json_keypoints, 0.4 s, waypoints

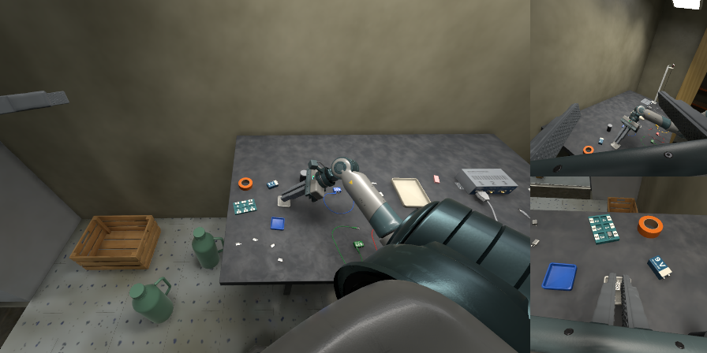R 517 -449 42, 52 48 -71, 68 -73 0, 10. L 680 28 532, -12 -99 -8, -92 8 39, 128. Camera 120 -50 744, 55 -42 -73, -60 -80 0
{"right": {"points": [455.2, -506.6, 126.9, 507.2, -437.7, 42.2, 527.3, -459.4, 42.1]}, "left": {"points": [693.7, 147.0, 541.4, 611.5, 34.1, 560.7, 747.6, 22.3, 503.6]}}

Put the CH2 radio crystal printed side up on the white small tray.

{"right": {"points": [455.9, -506.1, 118.2, 509.6, -439.7, 32.9, 527.9, -460.1, 32.8]}, "left": {"points": [693.7, 147.1, 541.3, 611.5, 34.2, 560.6, 747.6, 22.4, 503.6]}}
